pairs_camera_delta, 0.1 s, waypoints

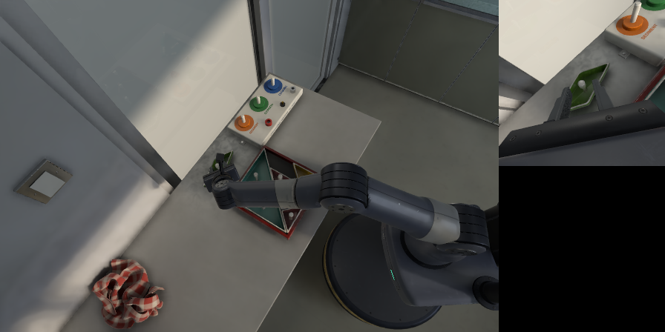R -111 6 1030, -20 -34 92, 91 -41 5, 39. Base. Camera 1006, -11 -42 -90

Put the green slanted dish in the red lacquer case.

position x=-5 y=-2 z=+1 rotation rx=+0.1 ry=-0.3 rz=+0.0 | base forward=+0 left=+0 turn_left=+0.0
